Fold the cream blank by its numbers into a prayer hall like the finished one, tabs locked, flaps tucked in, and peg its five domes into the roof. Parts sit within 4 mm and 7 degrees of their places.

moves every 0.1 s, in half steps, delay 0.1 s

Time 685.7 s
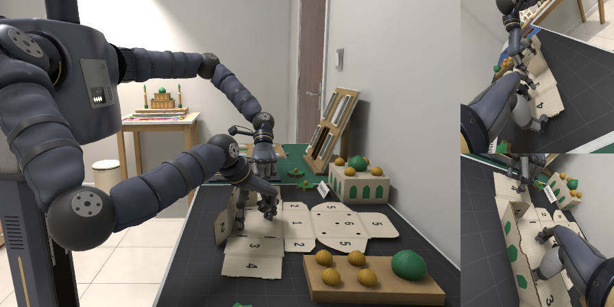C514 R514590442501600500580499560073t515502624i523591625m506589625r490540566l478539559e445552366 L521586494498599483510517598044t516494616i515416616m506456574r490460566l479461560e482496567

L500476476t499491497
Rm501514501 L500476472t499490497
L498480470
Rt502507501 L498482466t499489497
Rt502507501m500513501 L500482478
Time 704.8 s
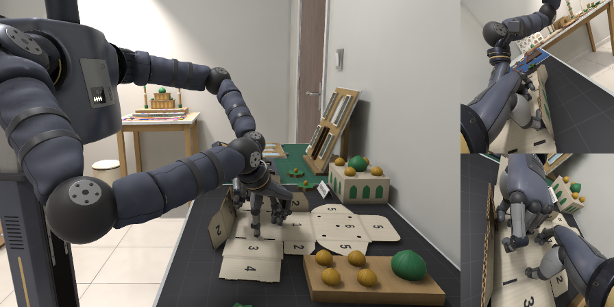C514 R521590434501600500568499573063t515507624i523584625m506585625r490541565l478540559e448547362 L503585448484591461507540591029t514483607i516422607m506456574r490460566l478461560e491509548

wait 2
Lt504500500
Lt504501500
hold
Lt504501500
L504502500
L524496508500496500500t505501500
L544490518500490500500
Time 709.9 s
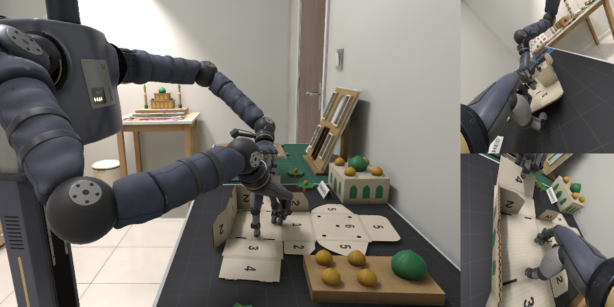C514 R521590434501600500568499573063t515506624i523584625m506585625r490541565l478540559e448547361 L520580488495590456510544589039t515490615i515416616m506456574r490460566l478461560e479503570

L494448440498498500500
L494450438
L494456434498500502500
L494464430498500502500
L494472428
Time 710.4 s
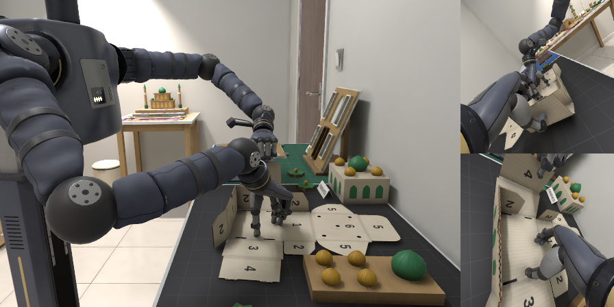C514 R521590434501600500568499573063t515507624i523584625m506585625r490541565l478540559e448547362 L518567471495589455510545589041t515492615i515416616m506456574r490460566l478461560e483496566

L494478430498500500500t500498500
L498490454
hold
L504502498
L504502506
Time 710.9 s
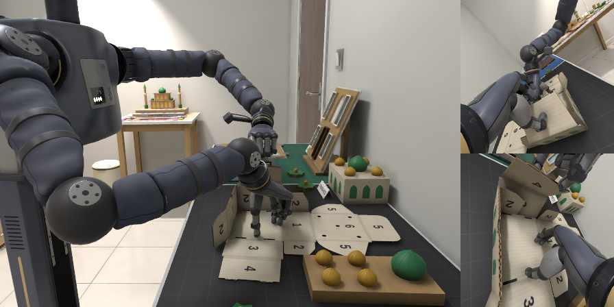C514 R521590434501600500568499573063t515507624i523584626m506585625r490541565l478540559e448547362 L516561458495589454510546588039t515490615i515416616m506456574r490460566l478461560e487494560

L510500536504500500500
L516500572508500500500
L520496594510500500500
L520496594512500500500t500500501
L518486576518496500500
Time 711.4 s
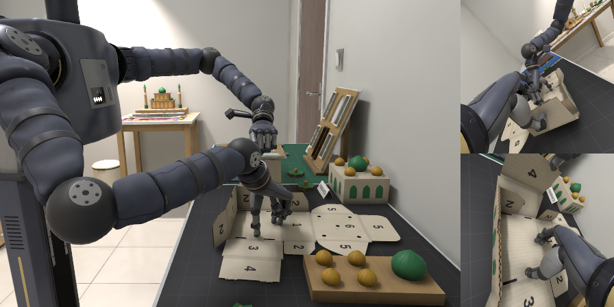C514 R521590434501600500568499573063t515507624i523584625m506585625r490541565l478540559e448547362 L518561471496591458510542590039t515490615i515416616m506456574r490460566l478461560e482491566

L516478554522494500500t500501500
L512482528516496498500e488466508
Le494494506
hold
hold
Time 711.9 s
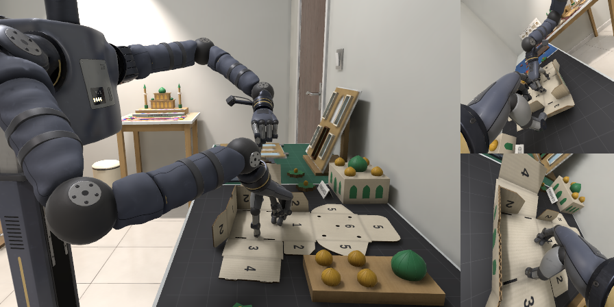C514 R521590434501600500568499573062t515507624i523585626m506585625r490541565l478540559e448547362 L520557484498595469508531595040t515491615i515416616m506456574r490460566l478461560e478483571

hold
Lt500502502i500497503m500500504
Lt501508506i503490507m499495522
Lt501515508i504486508m499472543
Lt496517505i505483504m500449543
Lt500511502i506490501m501446526
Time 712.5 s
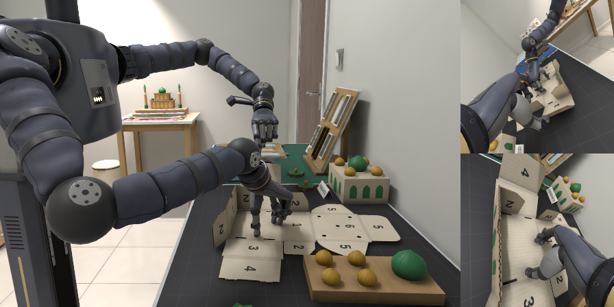C514 R521590434501600500568499573062t515507624i523584626m506585625r490541565l478540559e448547362 L520557484498595469508531595057t516500622i517405623m505450600r490460566l478461560e478483571

Lt501506500i505495500m502467507
Lt502503500m501484500
hold
Lm500496500
R496530494 L504502496502496502500t500495501i500504501m500505500
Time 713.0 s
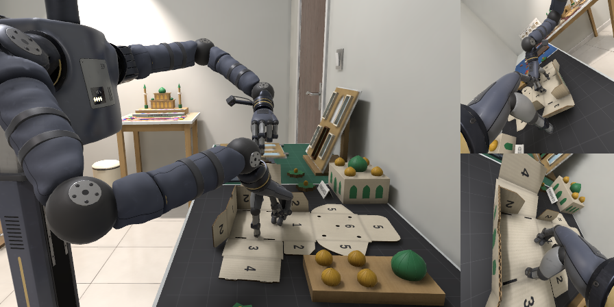C514 R521590434501600500568499573062t515507624i523584626m506585625r490541565l478540559e448547362 L520557484498595469508531595096t515513623i524394624m506395625r490460566l478461560e478483571

R496508494 L498490478508486502500t500487502i500512501m500512500e498482498
R496480496 L494478458516474502500t500485502i500513501m500512500e502458486
R498454498 L490468446520468500500t500493502i500502501m500501500e508432468
R498436496502498498500t500495500i500505500m500505501r500500501l500499501 L486470442518468500500t500486502i499504501m500505500r500500498l500500498e514410444
R500446480504488498500t500491500i500508500m500508501 L484496430514468502500t500502499i500502499m500504500r500499500l500501500e526410410
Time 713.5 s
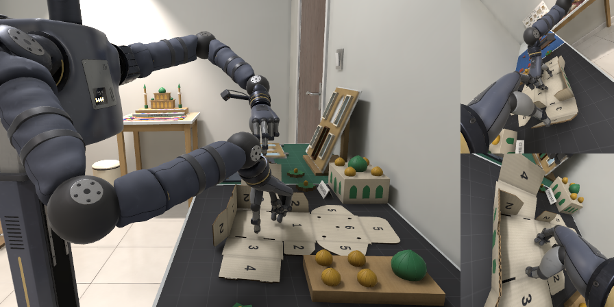C514 R521585434500600500568500573061t515509625i523585626m506585625r490541565l478540559e449545360 L520553477501598479492521597079t515499625i524406626m506405625r490460566l478461560e478475568

R506462464508480496500m500507500 L488524420512470504500t500500498i500500499r500500501e535426382
R510480464508482496500 L494530434508478502500t500508498i500500499r500500501e530454398
R508490476506488496500 L496520456506486500500t500500499i500502500e518476432
R506492488504492498500 L496516474504490500500t500490500i500506500m500507499r500500499l501499499e512488452
R506492492502492498500 L494514478502492500500t500499500i500501500m500501500r499500500l501499500e510490452
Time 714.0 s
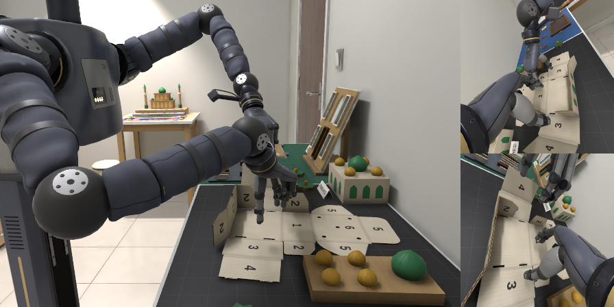C514 R522576427503600505558494581077t515500625i523593626m507593625r490541566l478539560e448540355 L517556461503599489470511595075t515499625i523408626m506409625r490460566l478461560e485459544

R506494488502492498500 L496514474502492502500t500492500i500505500m500504500r500500499l500500499
R506496484504492498500 L496514470502492502500t500504499i500498499m500496500r500500501l500501500
R510496482504492498500 L498520470502490502500i500498500m500497500l500501500e510500454
R520494474506486496500 L496544468506482502500l501500500e518518444
R530494466508478494500 L494576466510474502500l500499500e528540430
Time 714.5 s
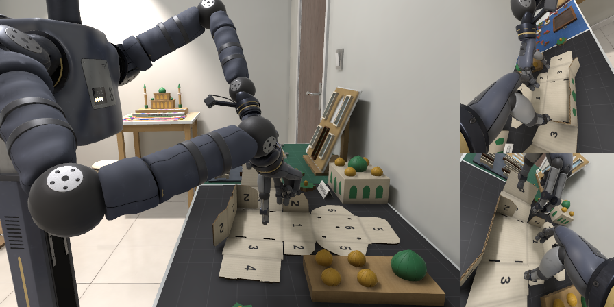C514 R524574424504600508552491585078t515500625i523593626m507593625r490541566l478539560e448539354 L516560454502600491462509592070t515495624i524410625m506410625r490460566l479462560e487457532

R538502464510476494500 L494600470512470504500e534564432
R540508466512476494500 L498606480512470504500e534582456
R528506478508484496500 L500590494508478502500r500500499e528586486
L498576502504488502500e522586510
L498552502e514568518
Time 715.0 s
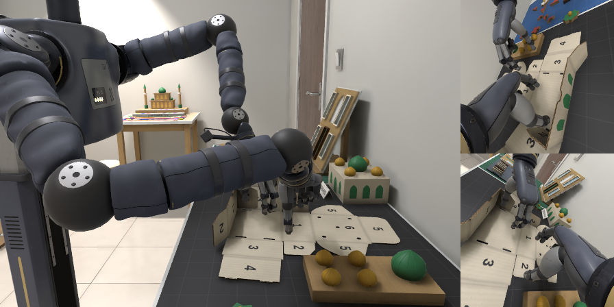C514 R533574416506598518535481592078t515500625i523593626m507593625r490541566l478539560e451538356 L515583448500600501442499582072t515496624i524409626m506409625r490460567l478461560e495473519

L498536502e508548516
L500528500e506540510
L498534502e504536510
L498536502m500497501
L498536504t500500501
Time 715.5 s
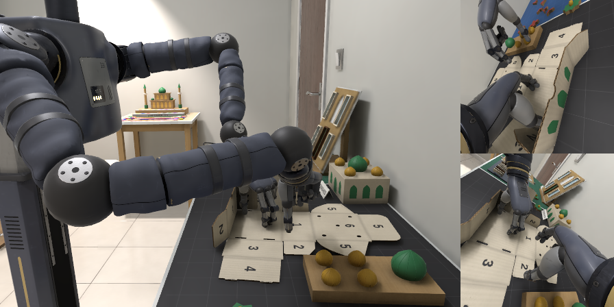C514 R532574416507598518534481592078t515500625i523593626m507593625r490541566l478539560e451538356 L515590448501600499441501580072t515497624i523411626m506412625r490460566l478461559e497484524

Li501498500m500496501
Lt500499501
Li501497500m500495501
L498536506502500502500i501496500m500494502
R508506498
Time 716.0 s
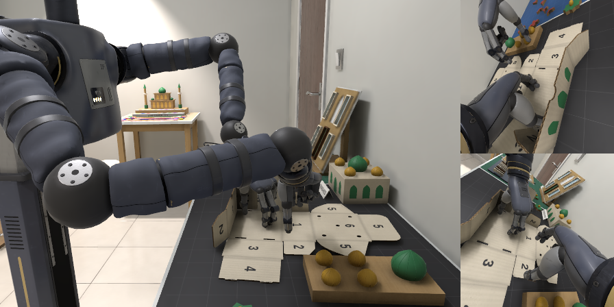C514 R532574416507598518534481592078t515500625i523593626m507593625r490541566l478539560e451538356 L515590448501600500440501580071t515498624i523411625m506412625r490460566l478461559e497484523

R510506498 Lm500493501
R510506498 Li501496499
Li501495499m500492501
R506504500 L498536504t501499500
Li501498500m500491502
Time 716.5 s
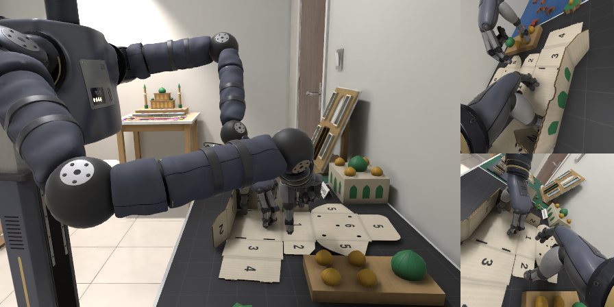C514 R533574416507598518534481592078t515500625i523593626m507593625r490541566l478539560e452538357 L515590448500600500440500580073t515498624i524407625m506412624r490460566l478461559e497484523

Lm500490502
Ri500502500m500497500 Lt501498501i500500501
Rt500496500i497506500m499479494 Lt501498501m500489502
Rt500492499i494510499m498461478 Li500501500
Rt500490499i493510498m499460460 Li500502500m501488502
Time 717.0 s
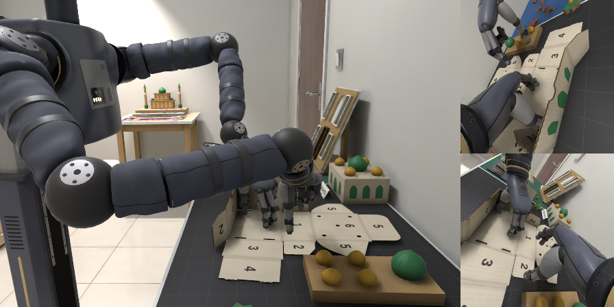C514 R533574416507598518534481592075t515497625i522597626m506579622r490541566l478539560e452538357 L515590448501600500440500580074t514497624i524406625m506412624r490460566l478461559e497484523

Rt500492498i495506498m501474458 Lt502498501
Rt500496499 Li499503501m501487503
Li499503500
Rm500499497 Li499503500m501486502
hold
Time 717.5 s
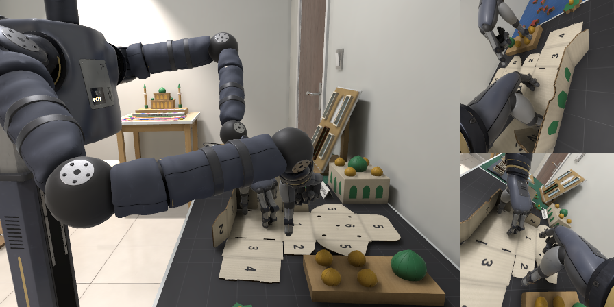C514 R533574416507598518534481592071t515488623i515605624m506544576r490541566l478539560e452538357 L515590448501600500440500580072t515497625i524409625m506412625r490460566l478461559e497484523

Rt500499500 Lt501499500i500501500m500495501
Lt500494500i500503500m500501500r500500498l501500498
Lr500500497
Lt500494500r500500497l501500497
Lt500495501i500501501m500499501r500500497
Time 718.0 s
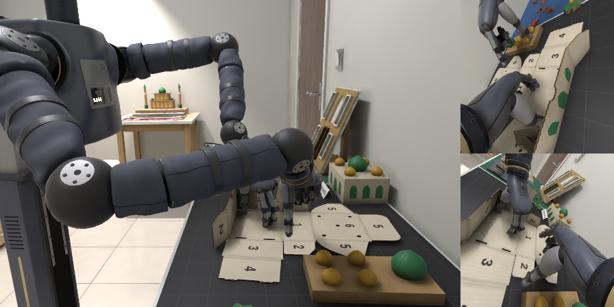C514 R533574416507598518534481592072t515487623i515605624m506543575r490541566l478539560e452538357 L516590448501600500440500580072t515498624i523411625m506413624r490460564l479461558e497484523

L496536506i500500501l500500498
Lt500496501m500498501r500499498l500499499
Lr500499500
Lt501497500l500500501
Lt501496500r500500501
hold
Lt501497500
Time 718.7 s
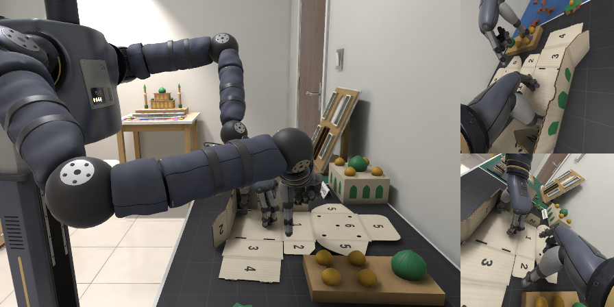C514 R533574416507598518534481592072t515488623i515605624m506543575r490541566l478539560e452538357 L515590448501600499440501580072t515498624i523411626m506413625r490459562l479460556e497484523

Li500499500r500500501
Ll501500501
Lt500498501m500498501r500500501
Lr500500501
Ll500500501
Lm500497501r500500501
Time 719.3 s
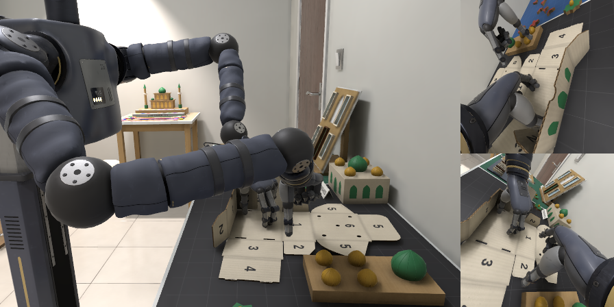C514 R533574416507598518534481592072t515488623i515605624m506543575r490541566l478539560e452538357 L515590448501600500440501580072t514498624i523411625m506413625r490459563l479460557e497484523

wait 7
Lr500500501
hold
R506508498t500508502i499487502
R506518496t500513502i499482498
R504524496t500513501i500485496
R504526496t500510500i500494495
R504524496i500497494
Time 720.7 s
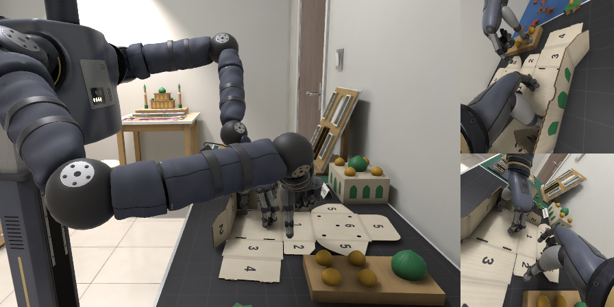C514 R533577415507598518534481592052t515498625i515588622m506543575r490541566l478539560e451539357 L515590448501600500440501580072t514498624i523411625m506412625r490459565l479460558e497484523

R506524494
R504522494t500500497
R504522496t500501496
R504522496t500504492
R504520496t500504493
